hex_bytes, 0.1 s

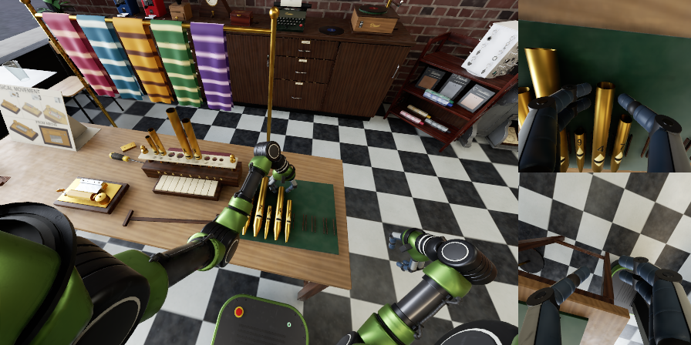R 469 699 196, 9 100 4, 24 1 -97, 39, tips 0 -29 145, 12 28 146, -12 27 146. L 98 733 483, 0 100 -1, 99 0 -16, 37, tips 0 28 145, 12 -26 146, -12 -27 146. Base. Head 11 52. Camera 770, 0 79 62, 100 0 0

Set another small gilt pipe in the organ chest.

800800800800800800B058008008008008008008008008007FE80080C800800800B4E800800800800800800800800800800800800800800
